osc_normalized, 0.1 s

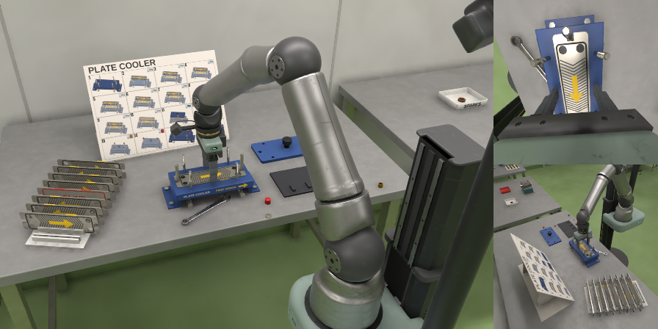R 196 -511 72, 0 0 -100, -1 -100 0, 68. Camera 461 558 856, -27 -77 -57, -95 32 2

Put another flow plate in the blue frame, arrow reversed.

[0.025, 0.005, 0.138, 0.000, 0.000, 0.000, -0.23]
